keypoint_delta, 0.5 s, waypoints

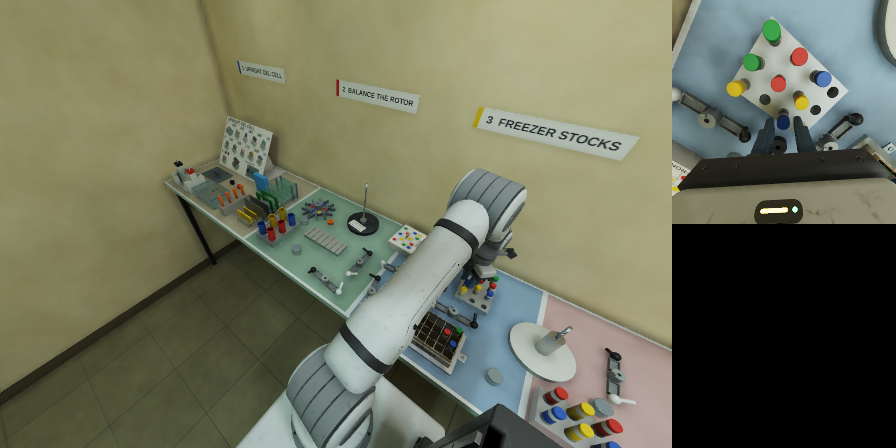R 461 736 519, 0 100 0, 11 0 -99, 27. Base. Camera 1580, 0 67 74, 100 0 0

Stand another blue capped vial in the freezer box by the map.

R499502500502500488500500513 B500500500
